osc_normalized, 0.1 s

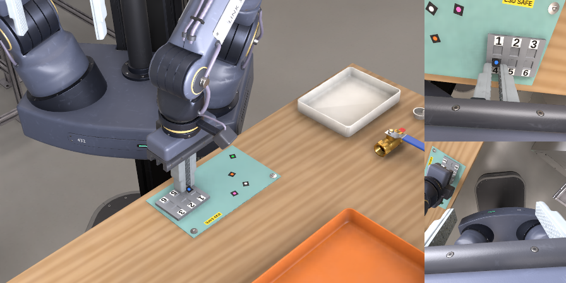R 376 24 307, 0 0 -100, 0 -100 0, 110. L 372 183 22, -4 -5 -100, 83 -56 0, 10. Camera 1213 422 811, -76 -17 -63, -18 98 -5

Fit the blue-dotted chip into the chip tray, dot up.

[0.000, 0.000, 0.000, 0.000, 0.000, 0.000, -1.00, 0.000, 0.000, 0.000, 0.000, 0.000, 0.000, 0.74]
